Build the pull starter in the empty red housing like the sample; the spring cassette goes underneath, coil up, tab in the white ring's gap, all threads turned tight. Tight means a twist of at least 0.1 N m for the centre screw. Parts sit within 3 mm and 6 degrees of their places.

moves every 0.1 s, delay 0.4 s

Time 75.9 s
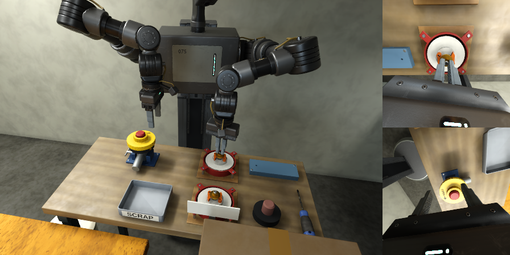C534 R467628450500600500482500402069e410539464 L529654438500600500407500538009e585561445

L500500500500563500500e495490503
L500500500500563499500
L500500500499563500500
L500500500499563500500e497491503
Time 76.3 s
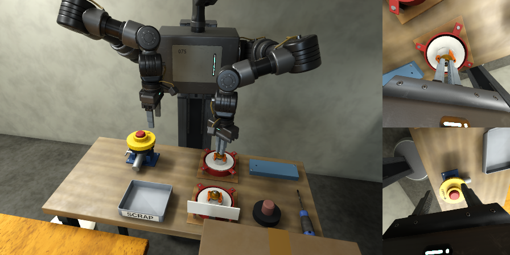C534 R467628450500600500482500402069e410539464 L529654438500600500439500579009e585560445

L500500500500563500500
L500500500500563500500
L500499500499563500500
L500499500499563500500e495490503
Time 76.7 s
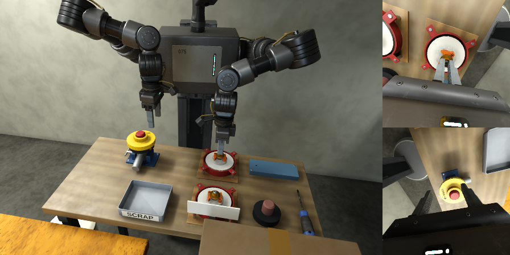C534 R467628450500600500482500402069e410539464 L529654438500600500520500598009e584557446

L500499500499563500500
L500499500500563500500
L500499500500563500500e495491504
L500499500500563500500
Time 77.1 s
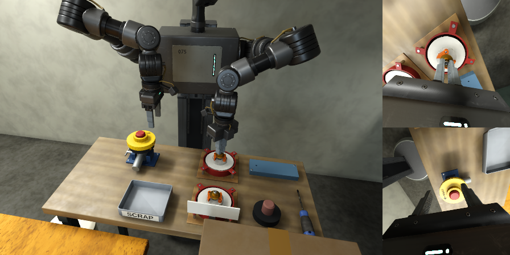C534 R467628450500600500482500402069e410539464 L529654438500600500587500549009e583554447

L500499500499563500500
L500499500499563500500e495491504
L500499500500563500500
L499499500500563500500
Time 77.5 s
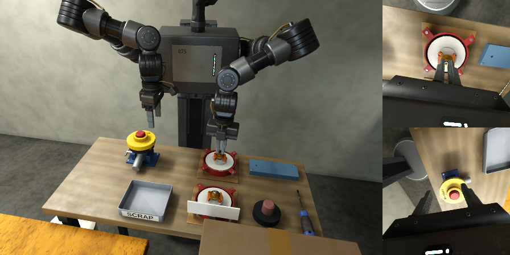C534 R467628450500600500482500402069e410539464 L530654438500600500594500466009e581551448

L499499500500563500500
L499499500500563500500e500499500
L499499500500564500500
L499499500500563500500
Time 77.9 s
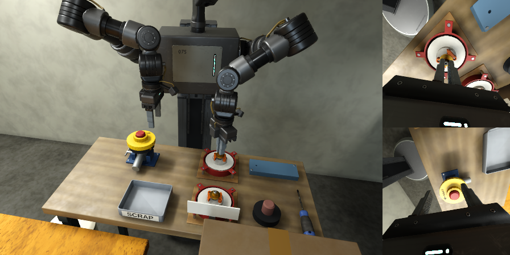C534 R467628450500600500482500402069e410539464 L530654438500600500535500406009e579547449

L500499500500563500500e501500500
L500499500500563500500
L500499500500556500500
L500499500500545500500
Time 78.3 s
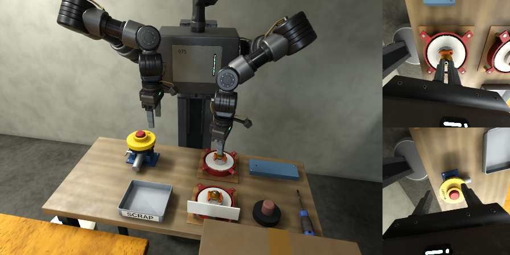C534 R467628450500600500481500402069e410539464 L529654438500600500452500412009e578547450

L500499500499529500500
L500499500500514500500
hold
hold
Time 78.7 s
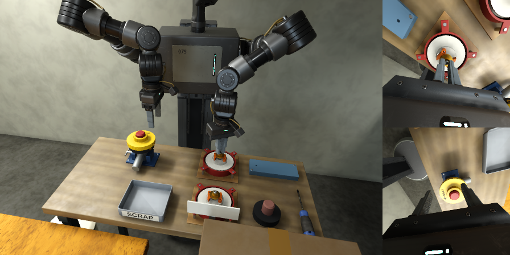C534 R467628450500600500482500402069e410539464 L529654438500600500404500473009e577546450

hold
L500499500499498500510
L500499500499492500508
L500499500500473501500
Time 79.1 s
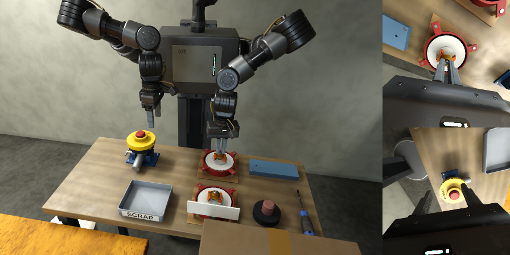C534 R467628450500600500482500402069e410539464 L529654438500600500400500492009e577545450

L500499500500452501500
L500500500500439500500
L500500500500437500500
L500500500500437500500e505507497
L500500500500436500500
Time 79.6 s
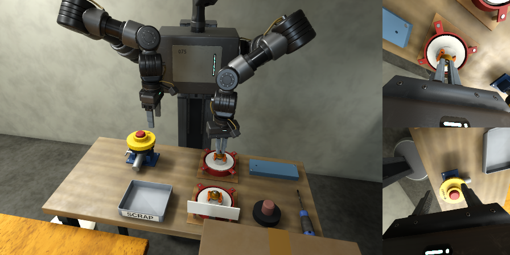C534 R467628450500600500482500402069e410539464 L529654438500600500402500478009e577546450

L500501500500437500500
L500501500500436501500e505508497
L500500500500437501500
L500500501500436500500
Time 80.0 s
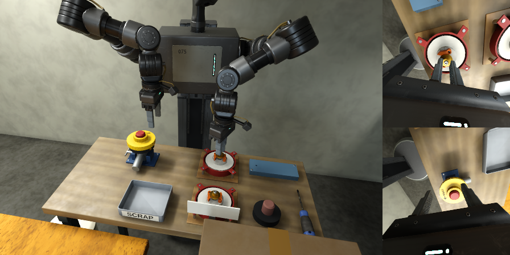C534 R467628450500600500482500402069e410539464 L529654438500600500451500413017e580550448

L500500501501437500500
L500500500501437500500e503507498
L500500500500437500500
L500500500500436500500
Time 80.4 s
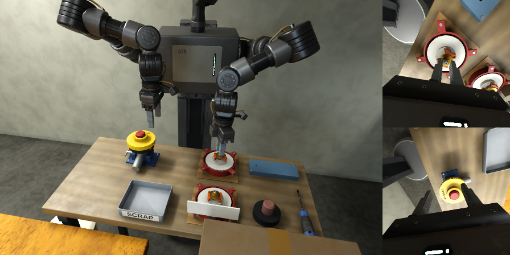C534 R467628450500600500481500402069e410539464 L529654438500600500535500406017e582552447

L500500501500436500500
L500500500500437500500e502506498
L500500500500437500500
L500500500500436500500
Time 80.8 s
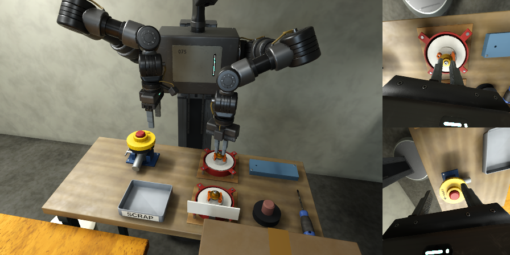C534 R467628450500600500482500402069e410539464 L529654438500600500594500465017e583556446

L500500500501436500500
L500500500501436500500e502506498
L500500500500437500500
L500500501500437500500e500499500
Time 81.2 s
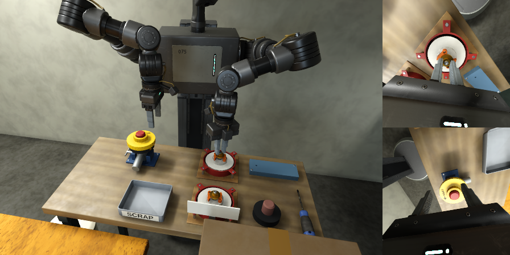C534 R467628450500600500481500402069e410539464 L529654438500600500587500549017e585559445

L500500501500436500500e499496501
L500499500500436500500
L500500500500437500500e501503499
L500500500500439500483
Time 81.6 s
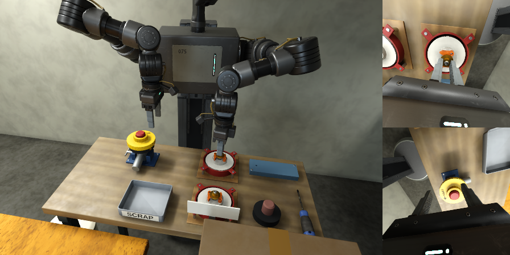C534 R467628450500600500482500402069e410539464 L529654438500600500519500598017e586562444

L500500500500451500500
L500500500500466501500
hold
L500500500500500500500
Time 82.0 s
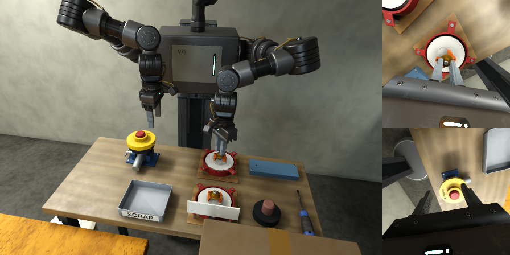C534 R467628450500600500482500402069e410539464 L529654438500600500438500578017e586562444

L500500500500526500500e499496501
L500500500500548500500
L500500500500560500500e496490503
L500500500500562499500
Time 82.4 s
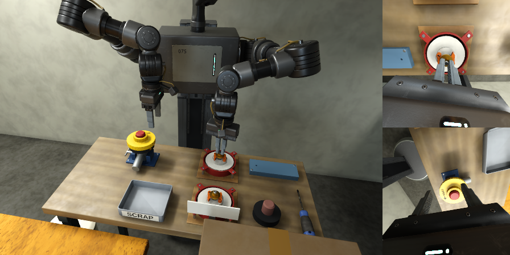C534 R467628450500600500482500402069e410539464 L529654438500600499407500538009e586564444

L500500500500563499500
L500500500500564500500
L500500500500564500500e498491502
L500500500499563500500
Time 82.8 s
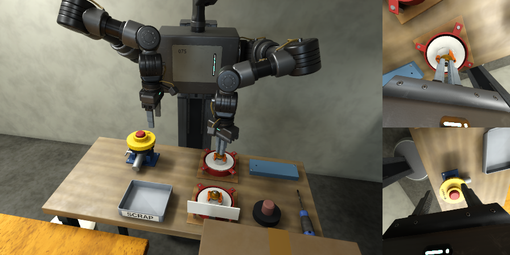C534 R467628450500600500482500402069e410539464 L529654438500600500439500579009e586562444

L500500500499563500500
L500500500500563500500e497491503
L500499500500563500500
L500499500500563500500
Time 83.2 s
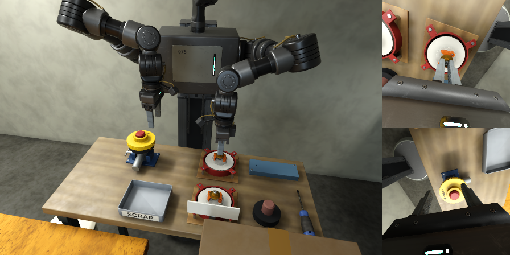C534 R467628450500600500481500402069e410539464 L529654438500600500520500598009e585559445

L500499500499563500500
L500499500499563500500e496491503
L500499500499563500500
L500499500500563500500e494489504
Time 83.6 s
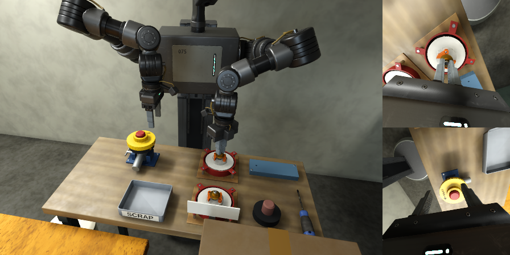C534 R467628450500600500482500402069e410539464 L529654438500600500588500548009e583555446

L500499500500563500500
L500499500500564500500
L500499500500563500500
L500500500500564500500e493490504
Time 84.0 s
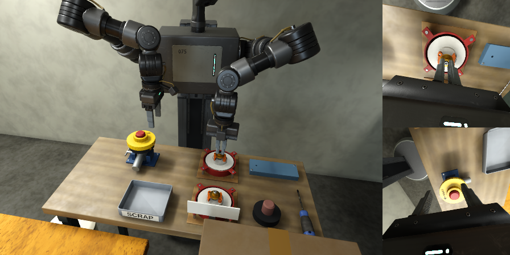C534 R467628450500600500481500402069e410539464 L530654438500600500594500466009e582553447

L500500500499564500500
L500500500499563500500
L500499500500563500500
L500499500500563500500e501500500
